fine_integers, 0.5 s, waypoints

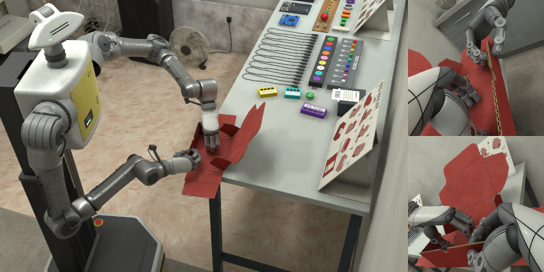R 439 112 873, 8 92 -37, 100 -8 0, 8, tips 18 43 130, 24 64 133, 6 70 133, -11 72 131. L 503 202 839, 1 0 -100, -26 96 0, 49, tips 13 -19 134, 25 -84 136, 6 -84 135, -11 -84 131. Base. Camera 741 -1289 2240, -13 73 -67, 99 13 -4
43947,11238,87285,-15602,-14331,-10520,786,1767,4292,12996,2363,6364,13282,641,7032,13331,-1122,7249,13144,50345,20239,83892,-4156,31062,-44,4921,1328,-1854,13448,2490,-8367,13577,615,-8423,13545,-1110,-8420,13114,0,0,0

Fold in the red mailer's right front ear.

44007,11089,87239,-15605,-14330,-10508,0,1357,4742,12925,2416,5650,13144,638,6571,13336,-1120,6359,13150,50271,20316,82875,-4116,31089,-210,4805,1309,-1921,13419,2488,-8343,13470,589,-8354,13591,-1105,-8507,13139,3,12,3
